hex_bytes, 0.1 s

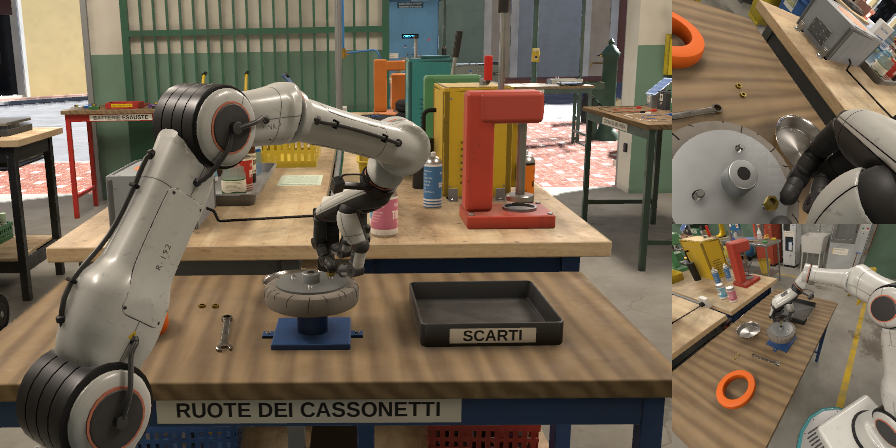R -2 415 1388, -3 100 4, -57 -5 82, 3, tips 24 49 155, 26 85 157, 9 61 105, -14 57 94, -30 56 85. Base. Camera 523, 0 22 97, 100 2 0

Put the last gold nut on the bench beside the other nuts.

85380A7F98017F491DFB9800800800800800800800800800800800800800800800800800800
